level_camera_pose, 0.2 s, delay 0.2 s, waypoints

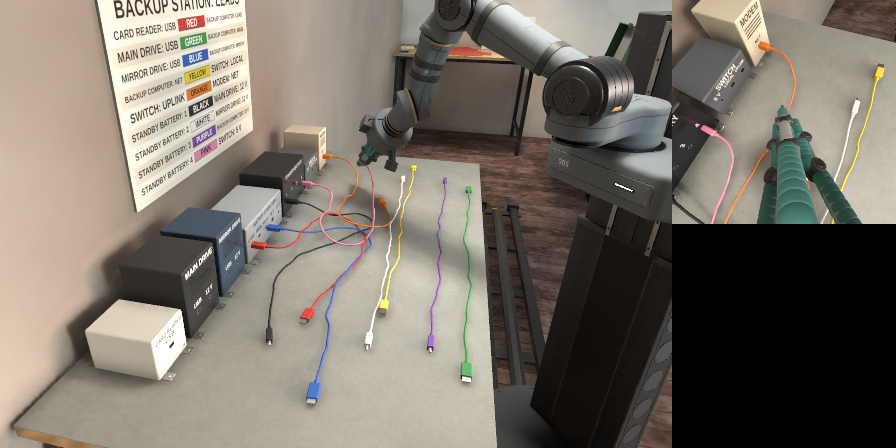R 82 455 1299, -31 67 68, 64 -38 67, 13. Base. Camera 552, 1 45 89, 100 -1 0
R521614575469567568564462567013 B500500500

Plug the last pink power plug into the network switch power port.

R516614577451567556542462582000
